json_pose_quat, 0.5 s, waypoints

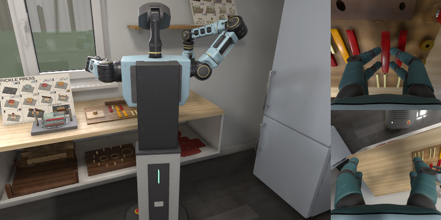R 348 -219 317, 0 0 -100, 0 100 0, 112, tips 19 -66 131, 19 66 131, -19 66 131, -19 -66 131. L 534 146 50, 1 0 -100, 28 -96 1, 16, tips 19 15 131, 19 -17 131, -19 -17 130, -19 15 131. Base. Camera -1097 62 656, 92 -9 -38, -10 -100 1
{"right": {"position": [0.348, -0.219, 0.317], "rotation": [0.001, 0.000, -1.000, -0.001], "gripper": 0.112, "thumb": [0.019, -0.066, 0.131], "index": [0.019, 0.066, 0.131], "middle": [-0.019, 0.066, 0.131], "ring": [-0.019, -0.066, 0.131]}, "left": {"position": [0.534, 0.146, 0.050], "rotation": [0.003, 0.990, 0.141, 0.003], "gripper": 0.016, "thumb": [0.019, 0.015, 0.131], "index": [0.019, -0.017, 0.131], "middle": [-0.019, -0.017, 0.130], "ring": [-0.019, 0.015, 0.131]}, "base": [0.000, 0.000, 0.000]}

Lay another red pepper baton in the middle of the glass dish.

{"right": {"rotation": [0.001, 0.000, -1.000, 0.000]}, "left": {"position": [0.494, 0.215, 0.125], "rotation": [-0.001, 0.966, 0.258, 0.002], "gripper": 0.001, "thumb": [0.019, 0.011, 0.130], "index": [0.019, -0.011, 0.129], "middle": [-0.019, -0.012, 0.129], "ring": [-0.019, 0.010, 0.129]}}
